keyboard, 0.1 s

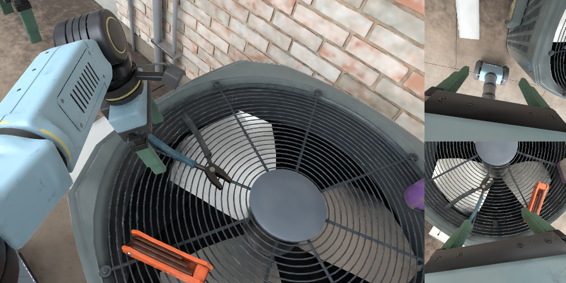R -46 460 335, 38 92 -5, 12 -11 -99, 110. L -347 414 578, 0 100 0, 69 0 -72, 110. Camera 615, 9 80 59, 99 -11 0

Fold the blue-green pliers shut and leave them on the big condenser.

R> d9 f7 w11 i1 e3 l2
